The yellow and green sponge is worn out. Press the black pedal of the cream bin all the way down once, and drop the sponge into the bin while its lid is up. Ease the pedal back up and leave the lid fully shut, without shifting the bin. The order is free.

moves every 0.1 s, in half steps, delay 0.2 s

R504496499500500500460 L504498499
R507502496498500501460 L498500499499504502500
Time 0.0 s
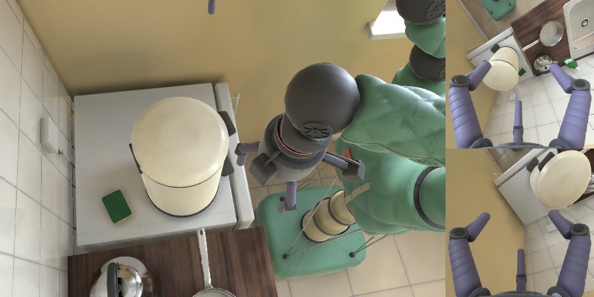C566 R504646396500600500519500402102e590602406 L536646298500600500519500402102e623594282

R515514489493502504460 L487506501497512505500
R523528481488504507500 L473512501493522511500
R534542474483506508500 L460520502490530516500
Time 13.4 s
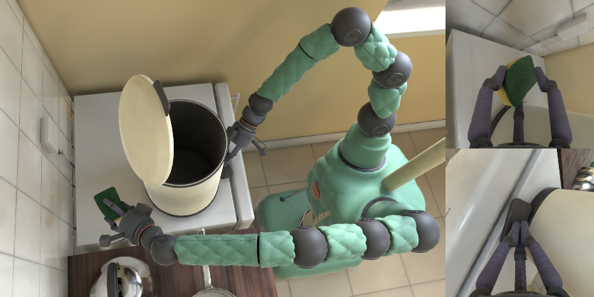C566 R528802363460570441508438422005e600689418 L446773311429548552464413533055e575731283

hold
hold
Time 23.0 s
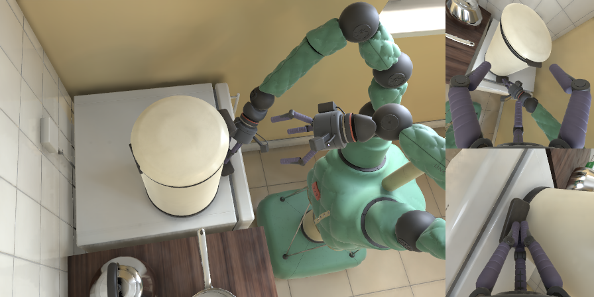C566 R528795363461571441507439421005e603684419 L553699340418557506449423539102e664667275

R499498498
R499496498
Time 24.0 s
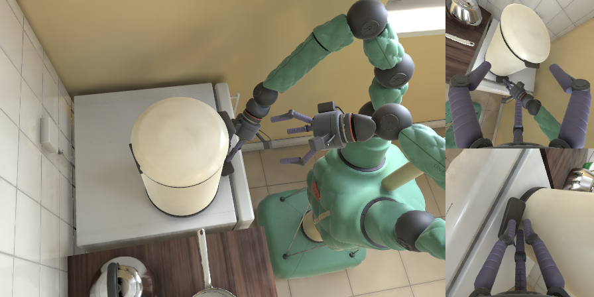C566 R531789364461571441507439421025e609680419 L552699340418558506449423539102e664667275

R554430524500500500540
R544444520
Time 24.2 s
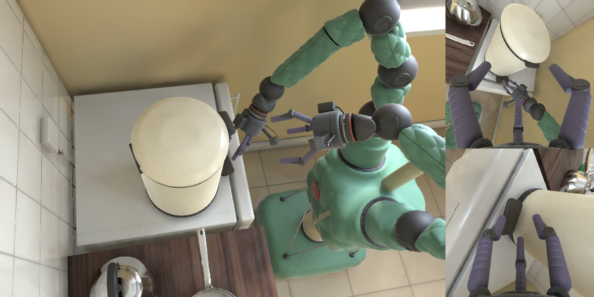C566 R535783366461571441507439421063e616676420 L553699340418558506449423539102e664667275

R535456515
R523472508
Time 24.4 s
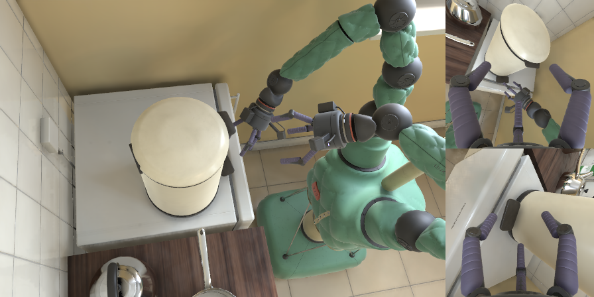C566 R539777368460571441507439421092e624673421 L553699340418558506449423539102e664667275

R514486504
hold
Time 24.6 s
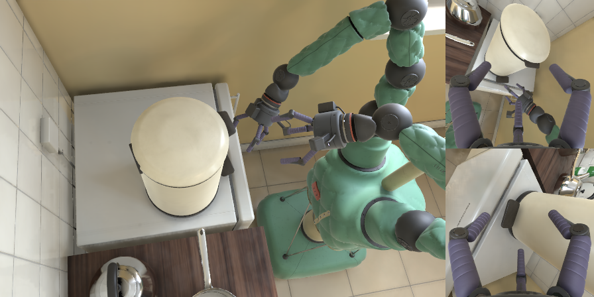C566 R542773370460571441507439421102e630672421 L553699340418558506449423539102e664667275

hold
hold
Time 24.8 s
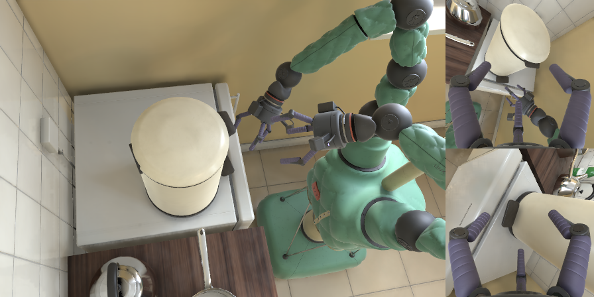C566 R544772370460571441507439421102e632671421 L553699340418558506449423539102e664667275

hold
hold
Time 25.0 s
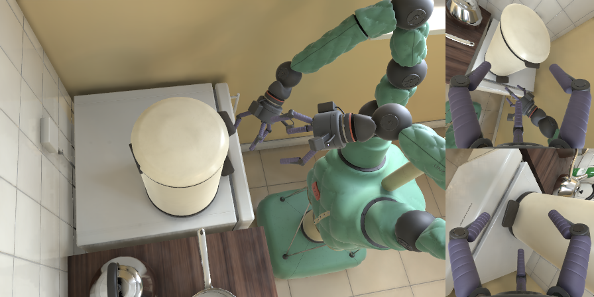C566 R544772370461571441507439421102e632671421 L552699340418558506449423539102e664667275

L504498499
hold
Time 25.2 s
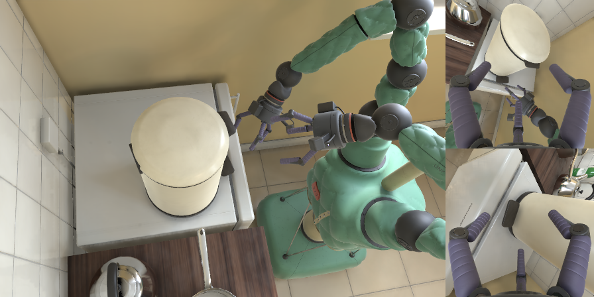C566 R544772370461571441507439421102e632671421 L552699340418558506449423539102e664667275

hold
L504496499
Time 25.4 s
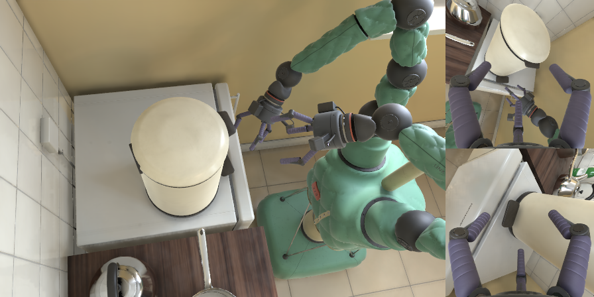C566 R544772370461571441507439421102e632671421 L553699340418558506449423539102e664667275

hold
hold
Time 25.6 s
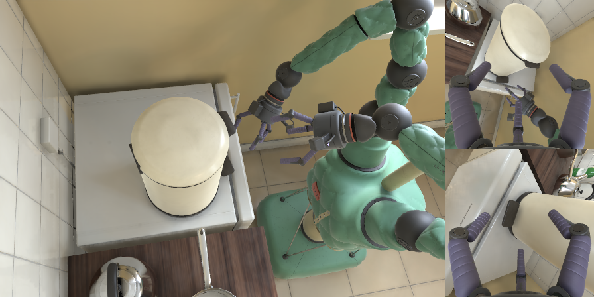C566 R544772370461571441507439421102e632671421 L553700340418558506449423539102e664667275

done
